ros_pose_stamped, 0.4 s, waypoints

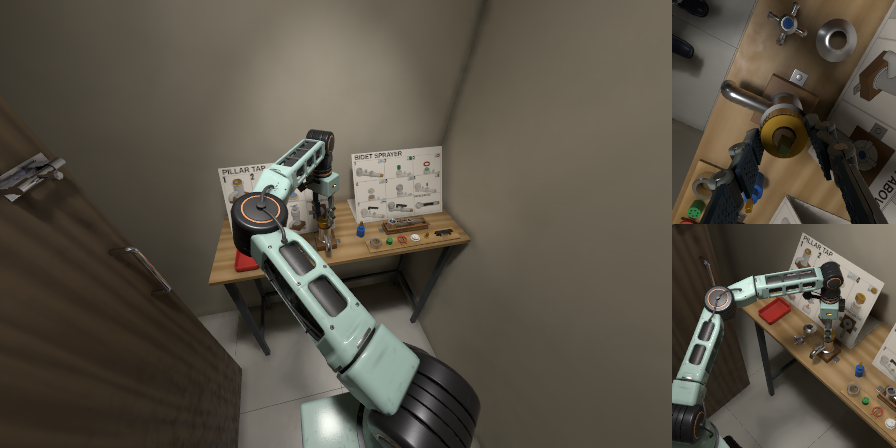R 632 33 139, -1 0 -100, 74 67 -1, 47. Base. Camera 1 118 672, 73 -15 -67, -20 -98 0
pose: {position: {x: 0.6323, y: 0.0331, z: 0.1389}, orientation: {x: -0.405, y: -0.914, z: 0.003, w: 0.002}}
gripper: {position: 0.0475}
base: {forward: 0.0000, left: 0.0000, turn_left: 0.000}

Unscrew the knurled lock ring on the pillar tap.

pose: {position: {x: 0.6336, y: 0.0327, z: 0.1385}, orientation: {x: -0.406, y: -0.914, z: 0.003, w: 0.002}}
gripper: {position: 0.0597}
base: {forward: 0.0004, left: 0.0003, turn_left: 0.000}
